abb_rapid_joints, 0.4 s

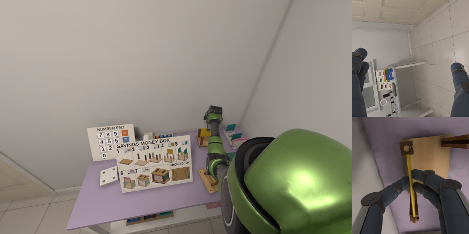R joints 44 36 69 7 -65 163, 559 -683 103, -3 -7 -100, -87 49 -1, 0, tips 0 -7 146, 12 9 146, -12 9 146. L joints 36 -7 135 0 -104 0, 446 487 201, 72 53 -44, -36 -26 -90, 126, tips 0 75 145, 12 -74 147, -12 -74 147. Torso joints 578. Base. Head -35 40. Camera 103 -50 834, 63 -44 -64, -57 -82 0
T_ROB_R: MoveAbsJ [44.2,35.5,69.2,6.9,-64.6,163.2], vmax, fine, tool0;
T_ROB_R: g_MoveTo 0.0;
T_ROB_R: Set_thumb [0.0,-7.4,145.6];
T_ROB_R: Set_index [11.5,8.6,145.9];
T_ROB_R: Set_middle [-11.5,8.7,146.1];
T_ROB_L: MoveAbsJ [36.3,-7.4,135.3,0.0,-104.2,-0.5], vmax, fine, tool0;
T_ROB_L: g_MoveTo 126.1;
T_ROB_L: Set_thumb [0.0,75.2,145.4];
T_ROB_L: Set_index [11.5,-74.1,146.5];
T_ROB_L: Set_middle [-11.5,-74.1,146.5];
Set_torso [577.8];
Set_base [0.0,0.0,0.0];
Set_head [-35.0,39.6];

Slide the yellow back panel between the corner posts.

T_ROB_R: MoveAbsJ [44.2,35.4,68.5,6.9,-63.7,163.1], vmax, fine, tool0;
T_ROB_R: Set_thumb [0.0,-1.8,142.6];
T_ROB_R: Set_index [11.5,2.1,143.4];
T_ROB_R: Set_middle [-11.5,2.3,143.7];
T_ROB_L: MoveAbsJ [36.3,-7.4,135.3,0.0,-104.2,-0.4], vmax, fine, tool0;
Set_base [0.0,-0.1,0.0];
